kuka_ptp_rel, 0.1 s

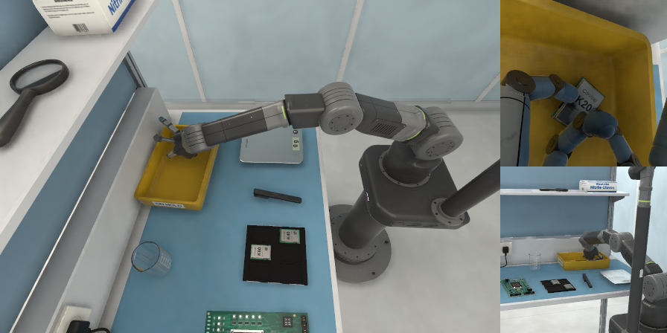R joints -8 59 -2 47 139 -50 -21, 807 -27 904, 53 -45 -72, -65 -76 0, 28, tips 0 -19 134, 115 0 129, 0 25 132, 20 0 94. Camera 467 516 1582, 10 -56 -82, -99 -7 -7

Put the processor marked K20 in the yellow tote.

PTP_REL {A1 0.01, A2 0.15, A3 -0.01, A4 0.01, A5 -0.08, A6 0.13, A7 0.12}
GRIP(13.9)
